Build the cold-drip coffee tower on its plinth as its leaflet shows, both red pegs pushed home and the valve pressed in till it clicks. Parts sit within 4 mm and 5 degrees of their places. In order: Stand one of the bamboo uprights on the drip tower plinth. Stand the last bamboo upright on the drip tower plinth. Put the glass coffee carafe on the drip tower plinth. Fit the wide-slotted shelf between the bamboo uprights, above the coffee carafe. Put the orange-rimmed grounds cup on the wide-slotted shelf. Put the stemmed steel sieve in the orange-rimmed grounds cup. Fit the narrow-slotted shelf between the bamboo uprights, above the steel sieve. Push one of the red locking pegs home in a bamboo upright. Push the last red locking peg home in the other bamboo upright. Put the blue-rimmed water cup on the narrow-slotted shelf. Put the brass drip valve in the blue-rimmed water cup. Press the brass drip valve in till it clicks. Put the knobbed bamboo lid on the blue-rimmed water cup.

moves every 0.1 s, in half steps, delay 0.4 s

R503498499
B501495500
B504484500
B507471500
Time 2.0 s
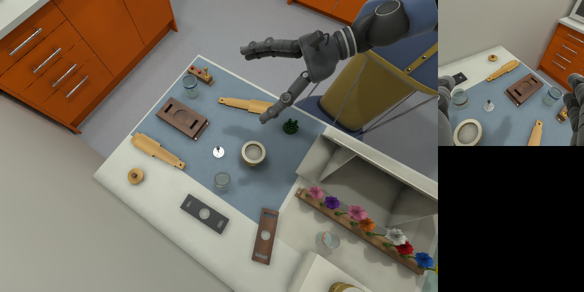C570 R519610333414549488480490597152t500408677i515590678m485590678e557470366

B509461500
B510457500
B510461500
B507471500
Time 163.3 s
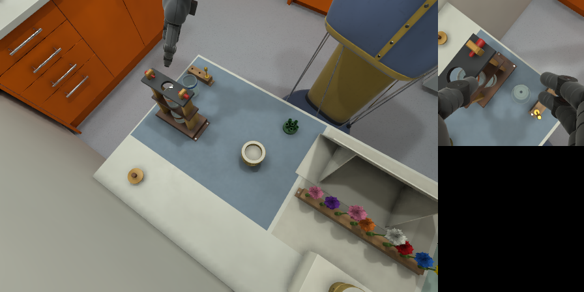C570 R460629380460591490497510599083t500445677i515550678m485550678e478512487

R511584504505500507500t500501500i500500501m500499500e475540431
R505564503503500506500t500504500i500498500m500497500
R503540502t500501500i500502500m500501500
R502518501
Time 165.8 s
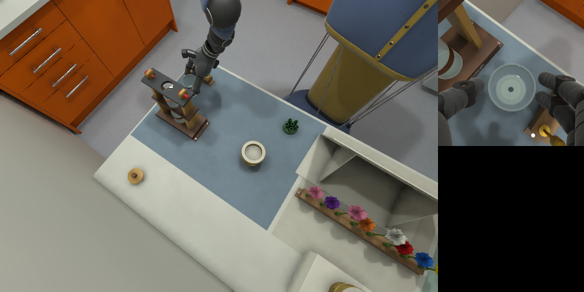C570 R464675383450587499497500600071t500453676i515546678m485546678e463535458

Rt500505500i500495500m500495500
Rt500505500i500495500m500495500
Rt500505500i500495500m500495500
Rt500503499i500498499m500497499
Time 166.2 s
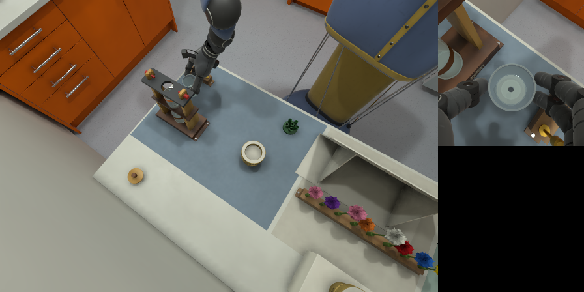C570 R464675383450587498497500600060t500458677i515541678m485540678e463535458

Rt500509498i500493498m500493498
Rt500515496i500489497m500489497
Rt500516496i500488498m500488498
Rt500517496i500488498m500487498
Rt500516496
Rm500487497
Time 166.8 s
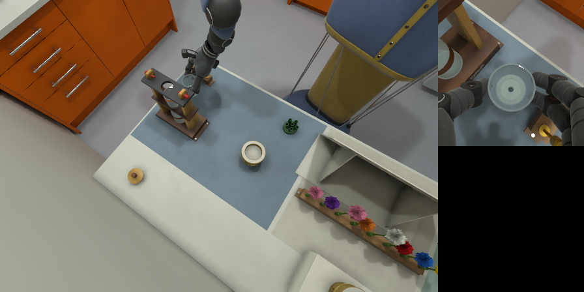C570 R464675383450587499497500600052t500462676i515536678m485536678e463535458

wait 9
R503494499
R503488499
R503480499
R504470500
R503464502
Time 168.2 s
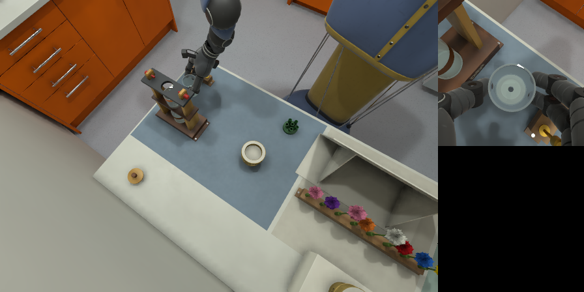C570 R464675383450587499497500600051t500463676i515536678m485536678e463535458

R503464502
R503468499
R503480499
hold
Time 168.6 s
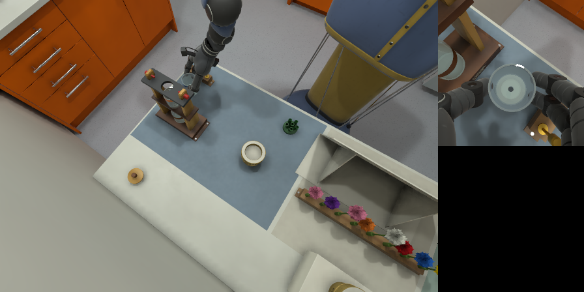C570 R464671383450587498497500600051t500463676i515536678m485536678e464533461

hold
hold
R504478500500498500500
R505456498498494499500e508486543
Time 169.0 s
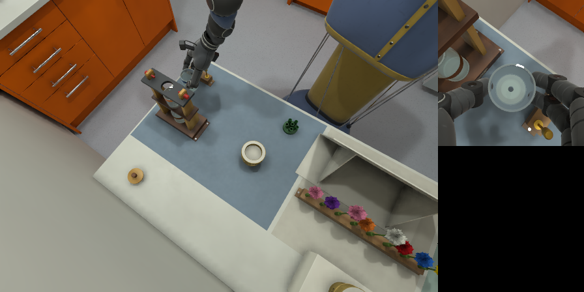C570 R464667383450587498497500600051t500463676i515536678m485536678e465531462

R506428497494486499500e517478576
R507410495492482498500e522480600
R510396490492478498500e527480603
R509392484495478497500e528480589
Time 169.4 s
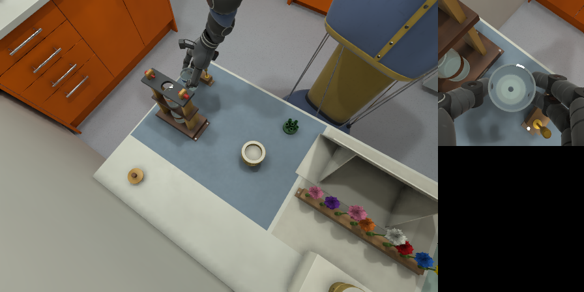C570 R464663383451587497495501600051t500463676i515536678m485536678e466529465

R510390478498478499500e527474566
R509390473502478501500e526468544
R508392465506478501500e525460521
R503396458508480502500e521456503
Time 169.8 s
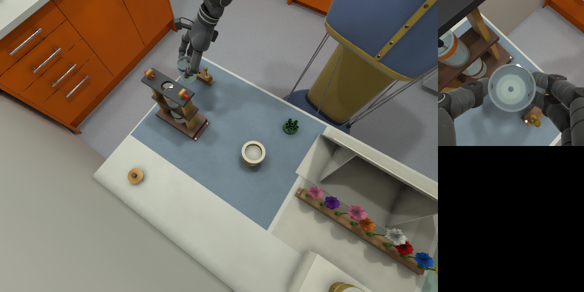C570 R465643380453587485481506598051t500463676i515536678m485536678e472523484

R493412448508480502500e514464487
R484434443506482501500e507474479
R480466450502488501500e500490479
R484486463500492500500
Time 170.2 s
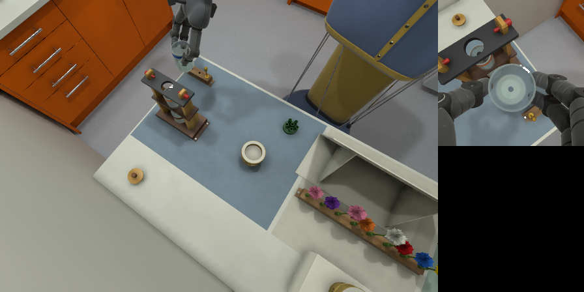C570 R466621373456588481465503594051t500463676i515536678m485536678e477513487

R492496482
hold
hold
hold
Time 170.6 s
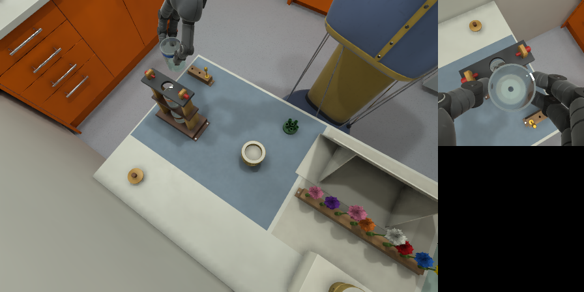C570 R462613363457588479456500590051t500463676i515536678m485536678e478509482

hold
hold
R493500487
R485500473499500502500
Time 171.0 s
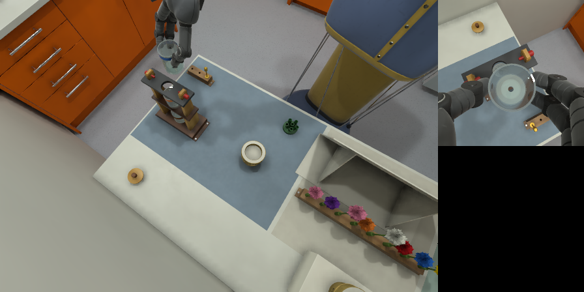C570 R461613363457588479456500590051t500463676i515536678m485536678e478509482

R477502459
R477504455499500502500
R480508461e490506469
R486512472e491506479
R493514487
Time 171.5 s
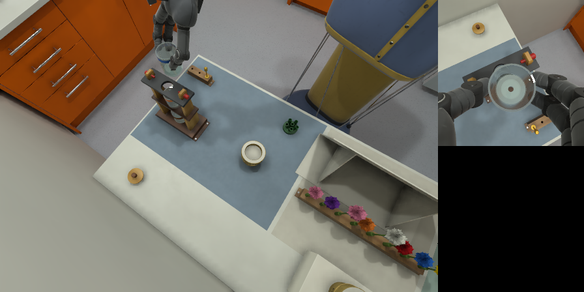C570 R459613359457588479456500590051t500463676i515536678m485536678e477509477

R500518496
R502516501
R504514500499500502500
R504514500
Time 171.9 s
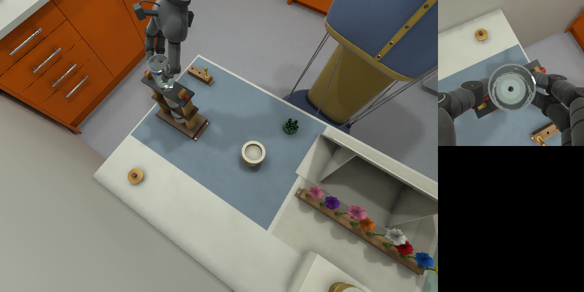C570 R454616352457588479456500590051t500463676i515536678m485536678e475509471

R504514500
hold
R504500500
hold
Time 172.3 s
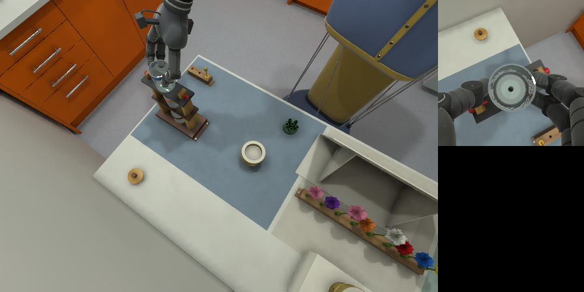C570 R454620352456587478456500590051t500463676i515536678m485536678e474511470

hold
R502500501t500508498i500494499m500494499
Rt500499500i500499500m500499500
Rt500498500i500502500m500501500
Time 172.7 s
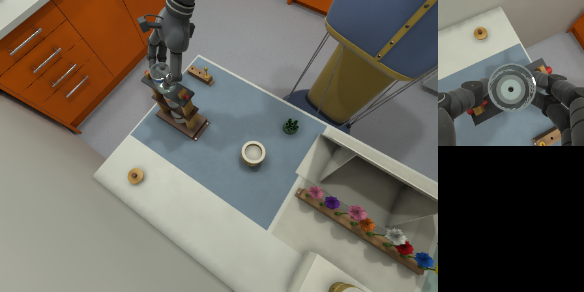C570 R454622352456587478456500590051t500463676i515536678m485536678e474512470

Rt500498500i500503500m500503500
Rt500497500i500504500m500504500
Rt500493500i500508500m500509500
Rt500490500i500509500m500510500
Rt500493500
Rm500504500
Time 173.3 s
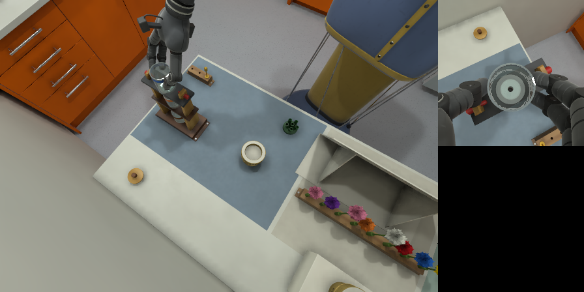C570 R454622352456587478456500590056t500460676i515538678m485538678e474512470

hold
hold
hold
R506484501
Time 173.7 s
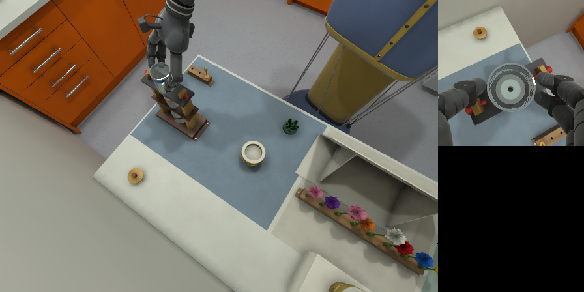C570 R454622352456587478456500590074t500451676i515547678m485548678e474512470

R511466504
R517444507e514478520
R520432509498502499500t500504500i500496500m500496500e519474522
R522430510494510494500t500512500i500488500m500488500e516482532
R519442515488520489500t500512500m500488500e510496540
R514462520483528486500t500512500i500488500m500488500e505506544
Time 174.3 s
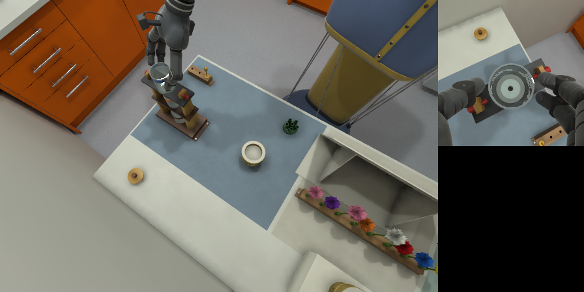C570 R455618352456587478456500590074t500451676i515547678m485548678e475509472

R515480522483530486500t500512500i500488500m500488500
R516494525483530486500t500512500i500488500m500488500
R517500528483532486500t500512500i500488500m500488500
R516504529485532487500t500502500i500498500m500498500
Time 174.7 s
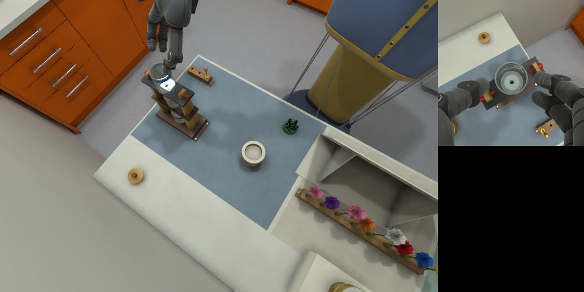C570 R459605355458588476465509593054t500461676i515538678m485538678e479506480

R516510529485532487500t500507498i500495498m500494498
R516514529485534489500t500501500i500499500m500499500
R513518530485534489500t500507498i500494499m500494499e499524534
R515520531485534489500t500510497i500492498m500492498
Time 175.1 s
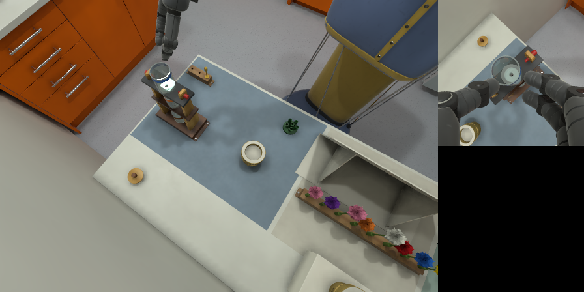C570 R461605361462589474489524597027t500475676i515524678m485525678e479511488

R514522533486534488500t500499500i500501500m500501500
R515524531486534488500t500503500i500498500m500497500
R515526531485534489500t500494503i500503502m500503502
R515528531487534490500t500497502
